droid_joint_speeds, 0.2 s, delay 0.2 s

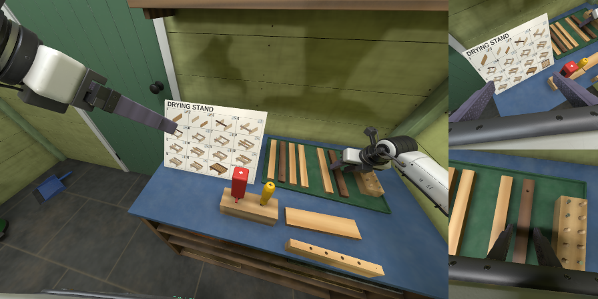R joints 40 52 -37 76 -129 68 23, 602 -463 834, 43 -8 -90, -20 -98 0, 44. L joints 107 70 -67 133 -82 82 37, 412 193 1184, 56 -32 -77, -50 -87 0, 128. Torso joints 387. Base. Head 5 45. Camera 151 7 1358, 71 6 -71, 9 -100 0

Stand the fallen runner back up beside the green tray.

[0.01, -0.01, 0.00, -0.01, 0.00, 0.01, 0.00, 0.66, 0.00, 0.00, 0.00, 0.00, 0.00, 0.00, 0.00, 0.00, 0.000, 0.000, 0.000, 0.00, 0.00, 0.00]
